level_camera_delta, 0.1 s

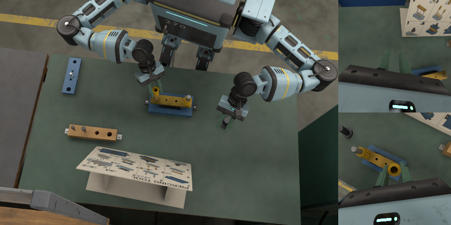R 17 1345 586, 26 85 -45, -85 -1 -52, 30. L 284 1283 414, -25 82 -52, -90 0 43, 25. Base. Camera 2349, 5 94 34, 100 -5 0

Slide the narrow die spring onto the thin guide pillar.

R500522500500500500470 L500500500 B500500500
